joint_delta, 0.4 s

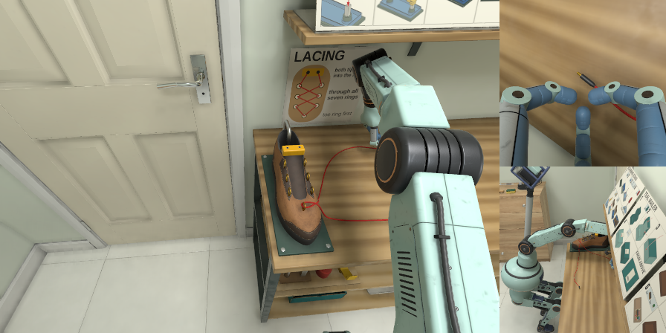R joints 14 44 39 -25 85 -87, 613 -269 852, -12 -46 -88, 22 85 -48, 16, tips 0 -16 133, 14 8 132, -14 8 132. Torso joints 60. Base. Head -5 46. Camera 92 203 1305, 69 -6 -72, -8 -100 0

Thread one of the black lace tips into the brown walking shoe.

R507481557500464510500t500500500i500500500m501499500 B500500500 E499500
